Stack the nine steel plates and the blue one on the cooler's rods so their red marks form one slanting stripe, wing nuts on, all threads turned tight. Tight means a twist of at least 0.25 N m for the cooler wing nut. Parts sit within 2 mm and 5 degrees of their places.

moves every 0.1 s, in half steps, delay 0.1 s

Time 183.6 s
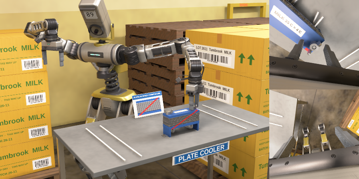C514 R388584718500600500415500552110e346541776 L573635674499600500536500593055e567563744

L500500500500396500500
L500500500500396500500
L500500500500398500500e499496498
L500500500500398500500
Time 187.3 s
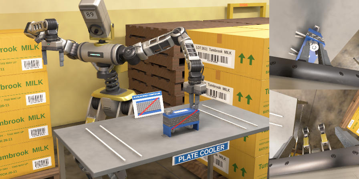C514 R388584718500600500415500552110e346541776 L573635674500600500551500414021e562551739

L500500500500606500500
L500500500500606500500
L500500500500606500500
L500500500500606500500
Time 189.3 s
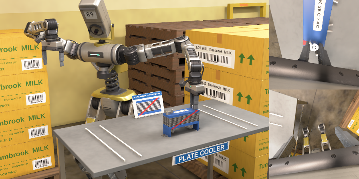C514 R388584718500600500415500552110e346541776 L573635674500600500468500595021e567562743

L500498500500524500500
L500498500500524500500
L500498500500520500500
L500498500500516500500
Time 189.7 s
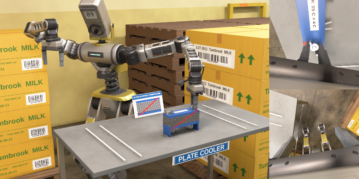C514 R388584718500600500415500552110e346541776 L573635674500600500482500598021e567562743

L500498500500516500500
L500498500500516500500
L500498500500516500500
L500498500500516500500
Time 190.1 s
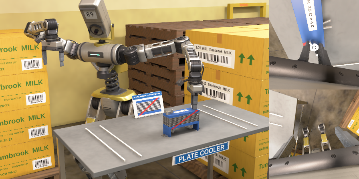C514 R388584718500600500415500552110e346541776 L573635674500600500490500600021e567562743

L500498500500514500500
L500498500500514500500
L500498500500516500500
L500498500500516500500
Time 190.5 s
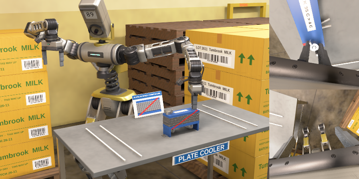C514 R388584718500600500415500552110e346541776 L573635674500600500498500600021e567563743

L500498500500516500500
L500498500500518500500
L500498500500520500500
L500500500500498500500
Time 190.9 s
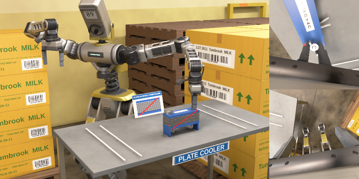C514 R388584718500600500415500552110e346541776 L573635674500600500503500600022e567563743

hold
hold
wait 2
L500500500500502500533
L498494501500502500540
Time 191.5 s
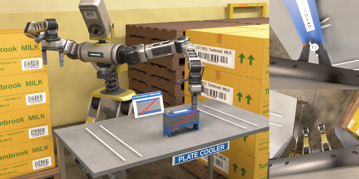C514 R388584718500600500415500552110e346541776 L573635674500600500500500600022e567563743

L495470504500500500540
L491444511500500500516
L476430527
L460426543
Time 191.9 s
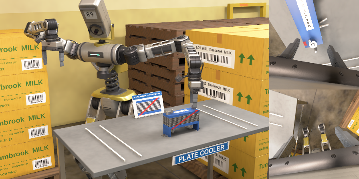C514 R388584718500600500415500552110e346541776 L571627675500600500501500600076e567559748

L452428552
L449436554
L450446551
L457456547
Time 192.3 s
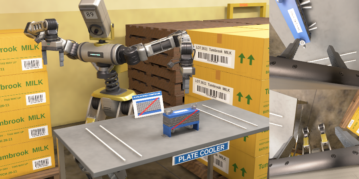C514 R388584718500600500415500552110e346541776 L560612686500600500501500600076e565554760

L467468534
L476478523
L487490513
hold
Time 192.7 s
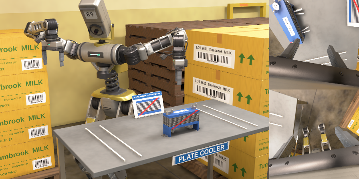C514 R388584718500600500415500552110e346541776 L554605693500600500501500600076e564552765

hold
hold
hold
hold
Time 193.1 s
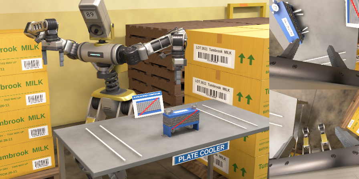C514 R388584718500600500415500552110e346541776 L554605694500600500501500600076e564552765

hold
hold
hold
hold
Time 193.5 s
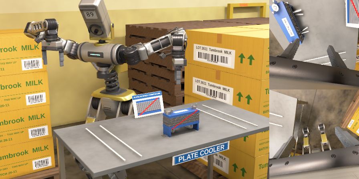C514 R388584718500600500415500552110e346541776 L554605694500600500501500600076e564552765

hold
hold
hold
hold
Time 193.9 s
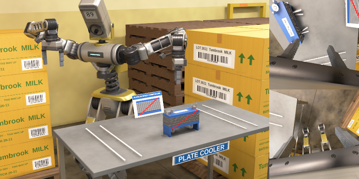C514 R388584718500600500415500552110e346541776 L554605694500600500501500600076e564552765

done
